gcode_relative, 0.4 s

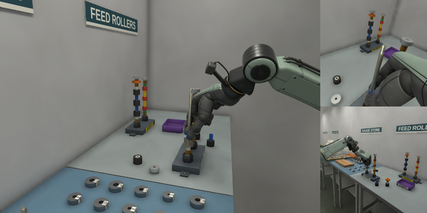R 576 -160 116, 42 4 -91, 9 -100 0, 1, tips 19 40 148, 22 68 150, 8 52 87, -13 48 77. Base. Camera 724 454 338, -9 -97 -23, -100 9 2

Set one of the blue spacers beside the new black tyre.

G91 G1 X0.0 Y0.1 Z42.8 A0.0 B0.0 C0.0 S0.6
M100 (middle) -0.3 0.2 -5.0
M100 (ring) 0.0 0.6 -3.8
